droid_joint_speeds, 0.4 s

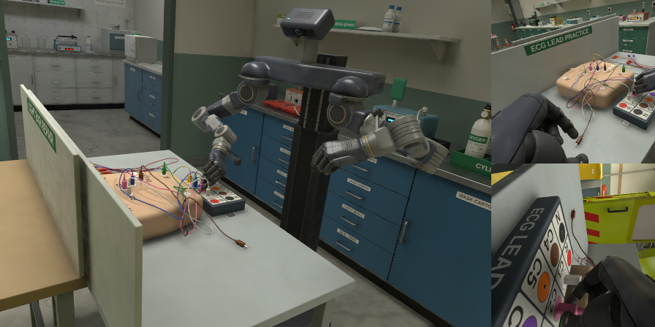R joints 81 53 -128 127 -6 -41 1, 420 -117 60, 70 -18 -69, 36 92 13, 0, tips 13 37 123, 16 59 125, 6 46 63, -10 43 55, -22 42 51. L joints 83 78 -67 83 128 -88 -28, 415 324 259, -18 -50 -85, -75 63 -21, 11, tips 15 -28 125, 15 -65 126, 7 -43 74, -10 -41 66, -21 -39 60. Torso joints 543. Base. Camera 1310 772 590, -74 -59 -33, -65 76 10

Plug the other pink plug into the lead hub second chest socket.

[0.18, -0.03, -0.12, -0.06, -0.13, 0.25, 0.07, 1.00, 0.001, 0.005, -0.003, 0.000, -0.003, -0.003, 0.000, 0.000, 0.000, 0.000, 0.000, 0.000, 0.000, 0.000, 0.000, 0.00, 0.00, 0.00, 0.00, 0.00, 0.00, 0.00, 0.88, 0.000, 0.000, 0.000, 0.000, 0.000, 0.000, 0.000, 0.000, 0.000, 0.000, 0.000, 0.000, 0.000, 0.000, 0.000, 0.000, 0.000, 0.000, 0.000]
